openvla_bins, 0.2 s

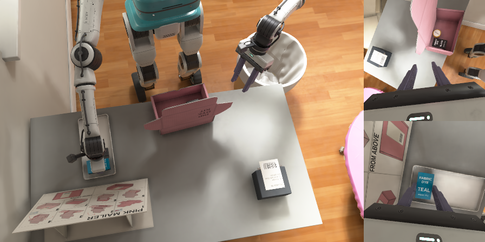R -338 176 1302, -17 36 92, -23 -92 32, 54. L 222 -143 1219, -22 61 76, -63 -68 37, 50. Base. Camera 2083, 2 -33 -94

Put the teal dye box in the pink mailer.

130 120 109 128 127 125 102 128 128 128 128 128 128 100 128 128 128
